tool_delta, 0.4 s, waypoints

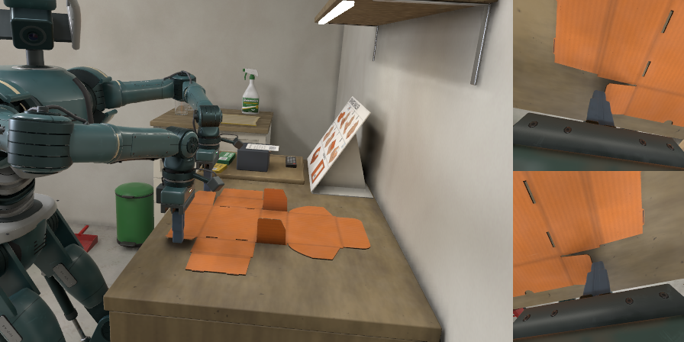R -147 417 895, -1 100 -1, -8 -1 -100, 0. L -119 418 1239, 1 100 1, -8 1 -100, 0. Base. Camera 449, 2 28 96, 100 -5 0

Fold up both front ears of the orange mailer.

R500509511501500500500 L500491510499500500500 B500500500
